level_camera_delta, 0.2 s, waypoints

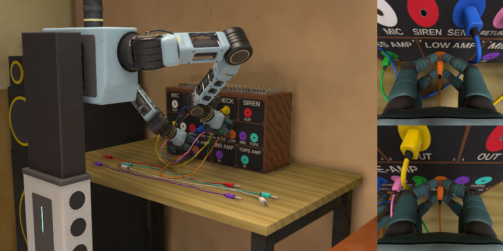R 143 355 1858, 53 56 63, 76 0 -65, 6, tips 19 -11 131, 19 11 131, -19 12 131, -19 -13 131. L 3 447 1983, 55 55 63, 75 0 -66, 7, tips 19 12 131, 19 -11 131, -19 -12 132, -19 12 132. Base. Camera 511, 0 18 98, 100 0 0

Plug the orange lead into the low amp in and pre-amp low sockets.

R507498509508500493501i500501500m500483492r500516493 L508499508507500494499i500500500m500515493r500485493 B500500500
